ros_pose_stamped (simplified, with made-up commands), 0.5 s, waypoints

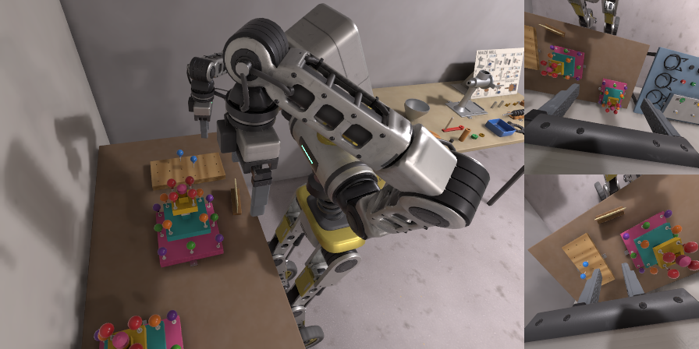R 343 -274 342, 1 2 -100, 26 97 2, 36. L 345 209 606, 0 0 -100, 0 100 0, 110. Base. Camera 451 529 962, -27 -65 -71, -95 29 9
right_pose: {position: {x: 0.3430, y: -0.2744, z: 0.3415}, orientation: {x: 0.130, y: 0.991, z: 0.008, w: 0.003}}
right_gripper: {position: 0.0364}
left_pose: {position: {x: 0.3452, y: 0.2091, z: 0.6059}, orientation: {x: 0.000, y: -1.000, z: 0.001, w: 0.000}}
left_gripper: {position: 0.1100}
base: {forward: 0.0000, left: 0.0000, turn_left: 0.000}

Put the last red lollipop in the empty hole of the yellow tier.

right_pose: {position: {x: 0.3204, y: -0.3299, z: 0.3535}, orientation: {x: 0.095, y: 0.995, z: 0.000, w: 0.001}}
left_pose: {position: {x: 0.3453, y: 0.2090, z: 0.6058}, orientation: {x: 0.000, y: -1.000, z: 0.001, w: 0.000}}
